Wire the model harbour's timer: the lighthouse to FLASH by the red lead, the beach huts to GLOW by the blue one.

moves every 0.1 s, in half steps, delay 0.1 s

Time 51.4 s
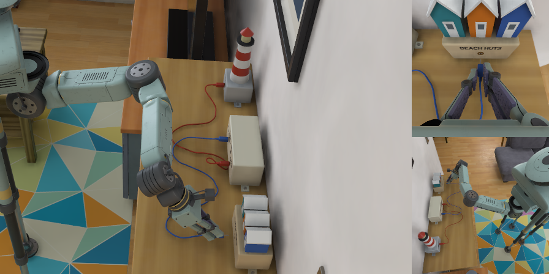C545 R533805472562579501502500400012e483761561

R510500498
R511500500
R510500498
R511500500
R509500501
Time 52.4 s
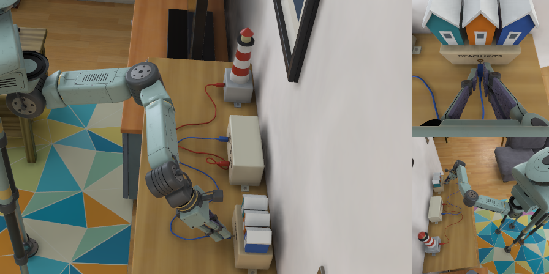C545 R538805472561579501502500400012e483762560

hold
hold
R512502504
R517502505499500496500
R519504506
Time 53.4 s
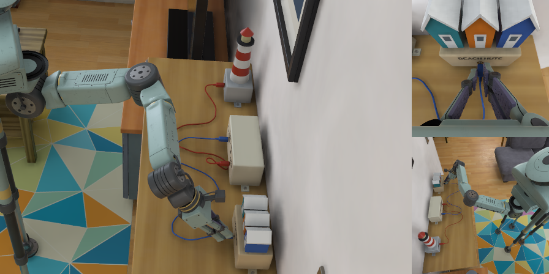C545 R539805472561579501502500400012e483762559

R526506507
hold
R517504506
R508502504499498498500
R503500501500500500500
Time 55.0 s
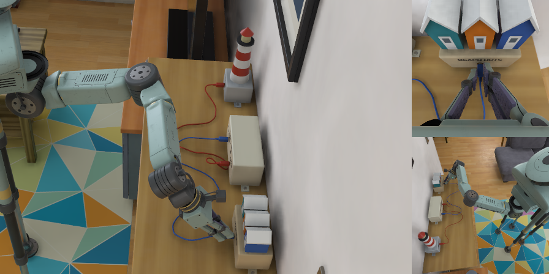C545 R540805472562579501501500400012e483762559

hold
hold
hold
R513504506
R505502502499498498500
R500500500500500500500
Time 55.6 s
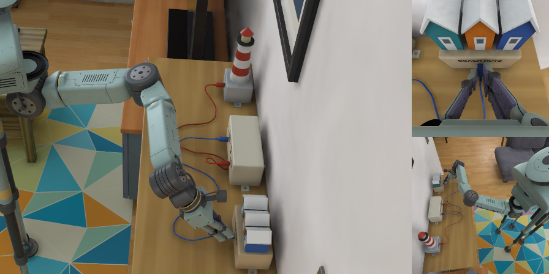C545 R540805472562579501502500400012e483762559

R496498500
R494498500
hold
hold
R498498501500500500500
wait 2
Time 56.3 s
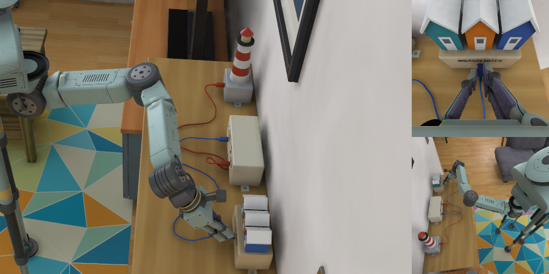C545 R540805472562578501501500400012e483762560

hold
R500500500
hold
hold
hold
R500500500500500500515
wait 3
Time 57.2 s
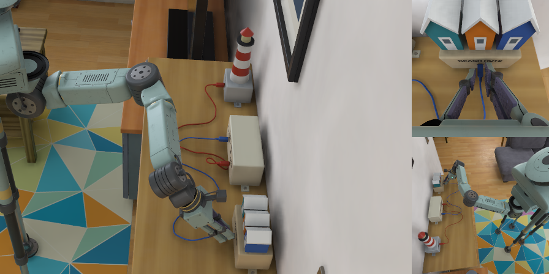C545 R540805472562578501501500400026e483762560

hold
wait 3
R494492500
R487482499501500502500
R474462499
R463446499
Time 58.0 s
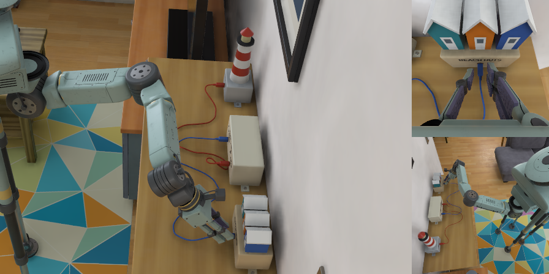C545 R538803472561579501501500400027e482760560

R451436499500498500500
R442436498
R440446499
R446458499501500502500
R463476499
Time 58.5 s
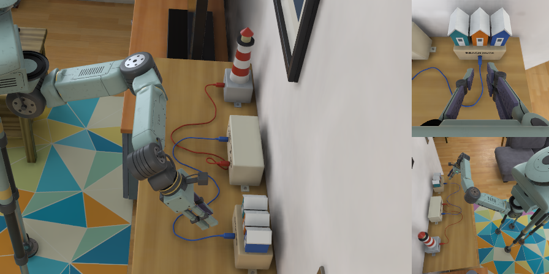C545 R524788471562579501502500400027e479751560

R480488499
R494498500
hold
hold
hold
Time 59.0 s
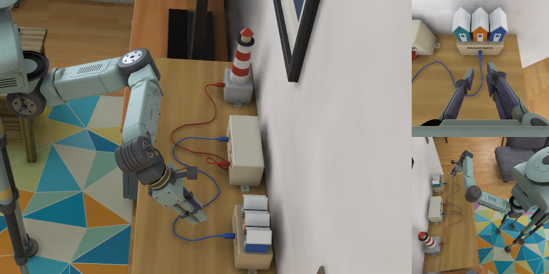C545 R520785471561579501502500400027e478750560

R503500508
R505500519
R510500545
R517502568e514516565
R521504586e518532579
R522506594e512528589
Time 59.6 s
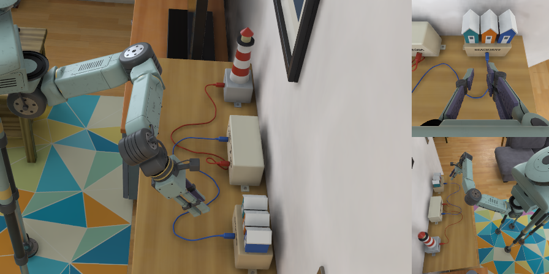C545 R523785482561579501502500400027e481753573

R523506596501500502500
R521508597
R521514597501498504500
R521520597
R523524596
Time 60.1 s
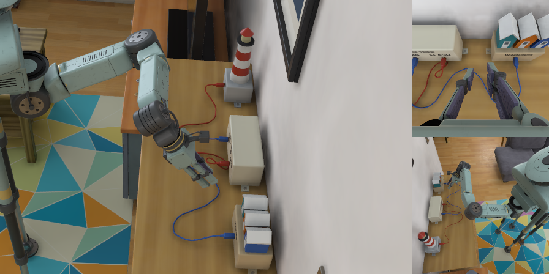C545 R529788507560580501502500400027e479757597

R521530592499500503500
R524538587
R524546576
R522552560
R519552540
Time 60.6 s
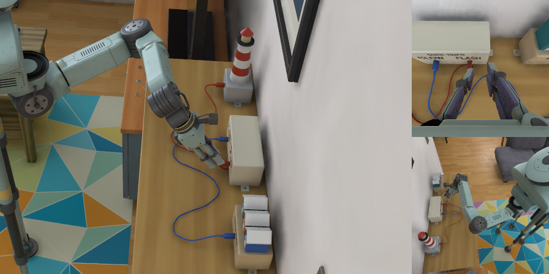C545 R534798530559581501502500400027e473765616

R517542522
R510534511
R505520502
hold
R500502500
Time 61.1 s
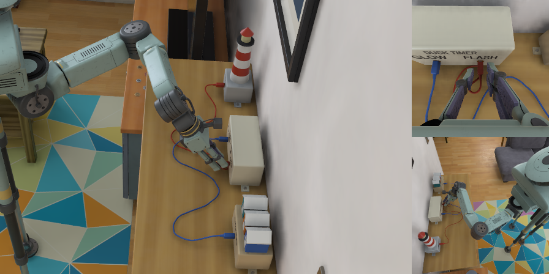C545 R538806534559581501502500400027e473769619

hold
hold
hold
R500500500501500502473
hold
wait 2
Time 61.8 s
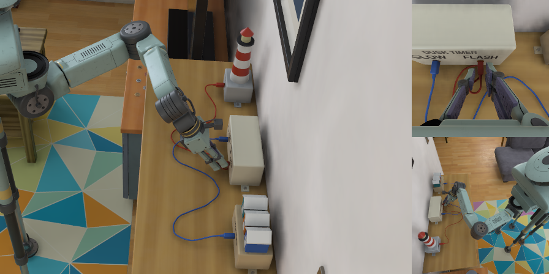C545 R538807534558581501502500400014e473769619

hold
hold
hold
hold
hold
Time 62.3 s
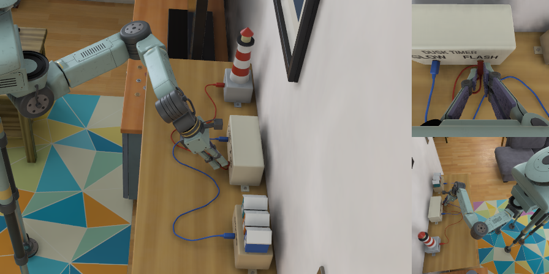C545 R538807534558581501502500400012e473769619

hold
R503500501499500498500
R504500500
R509500501501498497500
R511500502500498496500
R514500503
R517500505
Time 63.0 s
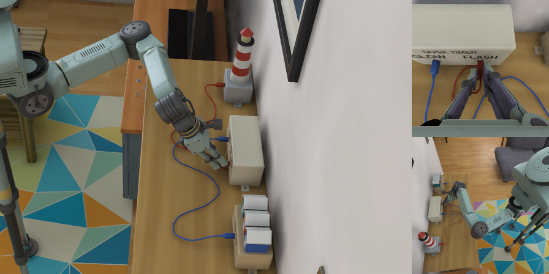C545 R538807534559581502502500400012e473769618

R518500504
hold
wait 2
R518500504500498494500
R521500505
hold
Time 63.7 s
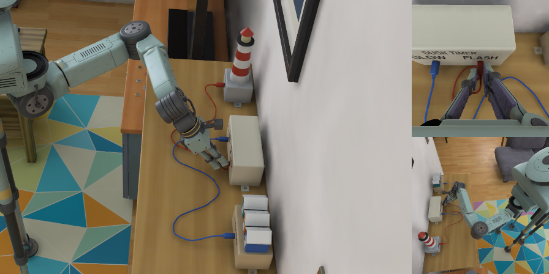C545 R538807534558581502502500400012e473769618

R521500505
hold
hold
R514500503
R507500502499500498500
R503500501
R498500501500500500515e502506499
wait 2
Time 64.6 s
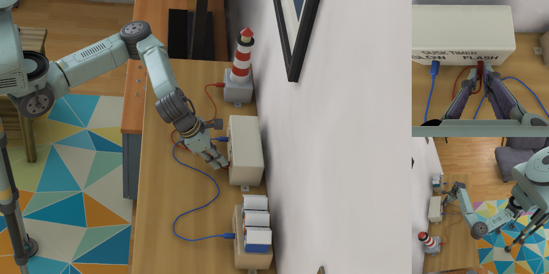C545 R538807535558581501502500400016e474770618

hold
hold
hold
R497492499
R491484499
R478464499
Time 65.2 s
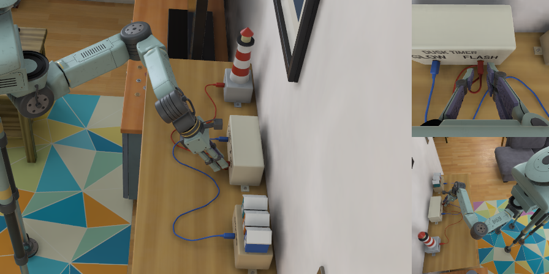C545 R537806534559581501502500400027e473769618

R466446500499500498500
R451436499500500496500
R442436498
R441446501501500497500
R445458501
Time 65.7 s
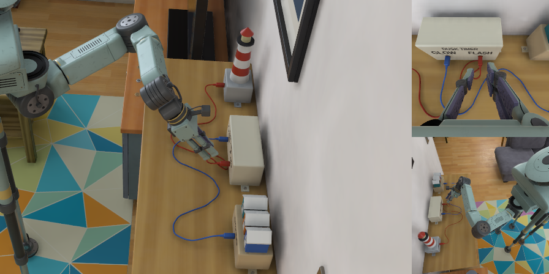C545 R526791534561580501502500400027e469760620

R463476499499500498500
R480488499
R492496501
hold
R500500500
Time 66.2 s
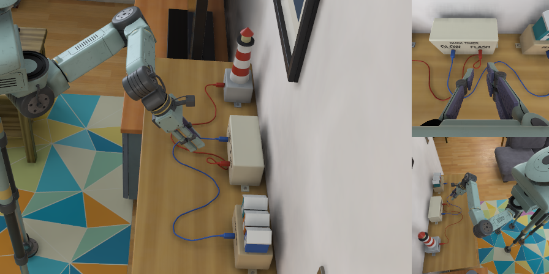C545 R519787534562579501502500400027e468758621

hold
hold
hold
hold
hold
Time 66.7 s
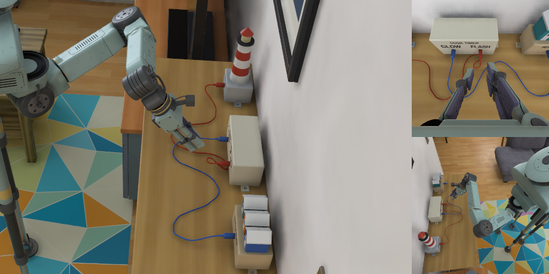C545 R519787534562579501502500400027e468758621

hold
hold
hold
hold
hold
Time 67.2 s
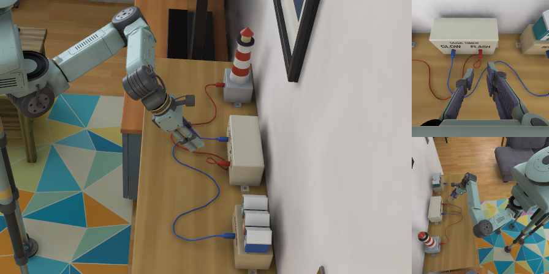C545 R519787534562579501502500400027e468758621

done
